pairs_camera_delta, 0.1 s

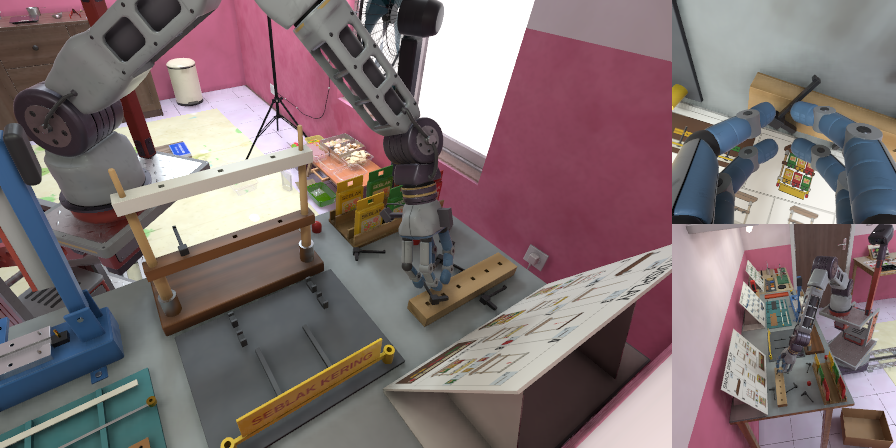R 177 101 677, 19 96 23, 66 -29 69, 12, tips 19 -14 147, 18 14 146, -18 14 146, -18 -14 146. Base. Camera 572, 1 -77 -64

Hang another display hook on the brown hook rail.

position x=-1 y=-5 z=+5 rotation rx=-3.5 ry=+14.2 rz=+2.4 grip=-1 thumb thumb_x=+0 thumb_y=-1 thumb_z=+0 index index_x=+0 index_y=+1 index_z=+0 middle middle_x=+0 middle_y=+0 middle_z=+0 ring ring_x=+0 ring_y=-1 ring_z=+0 | base forward=+0 left=+0 turn_left=+0.0
